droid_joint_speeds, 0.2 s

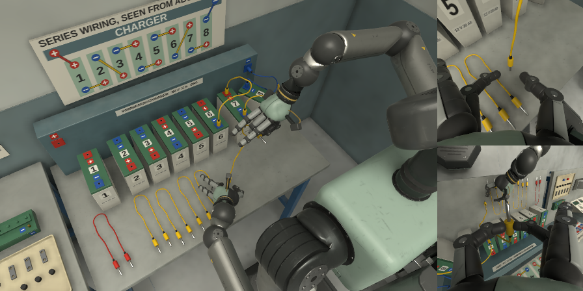R joints 97 30 -78 121 -70 11 96, 423 45 1159, 1 49 -87, -1 87 49, 9, tips 0 -15 128, 23 87 141, 0 11 130, -23 78 144. L joints -20 13 -2 116 -42 -37 101, 458 109 835, 59 -48 -64, -67 -74 -6, 33, tips 0 26 145, 23 -103 129, 0 -25 146, -23 -101 130. Torso joints 811. Base. Camera 7 451 1918, 48 -31 -82, -51 -86 2

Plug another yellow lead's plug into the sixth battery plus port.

[0.00, 0.00, 0.00, 0.01, 0.00, 0.00, 0.01, 1.00, 0.000, 0.000, 0.000, 0.000, 0.000, 0.000, 0.000, 0.000, 0.000, 0.000, 0.000, 0.000, 0.59, -0.14, -0.27, -0.17, -0.37, -1.04, 0.52, 0.74, 0.000, 0.000, 0.000, 0.000, 0.000, 0.000, 0.000, 0.000, 0.000, 0.000, 0.000, 0.000, 0.000, 0.000, 0.000, 0.00]
